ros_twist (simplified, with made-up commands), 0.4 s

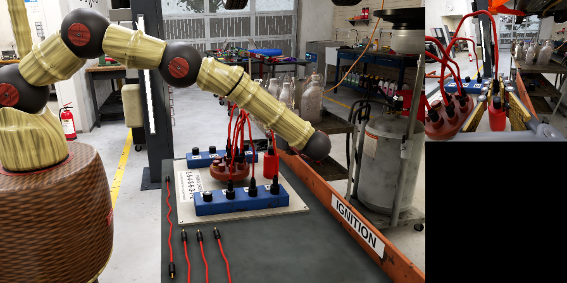R 729 250 181, -20 96 -18, 98 21 3, 14. Base. Camera 479 -814 548, 3 94 -34, 100 -5 -4

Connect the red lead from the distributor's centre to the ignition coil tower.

twist: {linear: {x: 0.005, y: -0.006, z: -0.006}, angular: {x: 0.00, y: 0.00, z: 0.00}}
gripper: {position: 0.000}
cmd_vel: {linear: {x: 0.000, y: 0.000}, angular: {z: 0.000}}
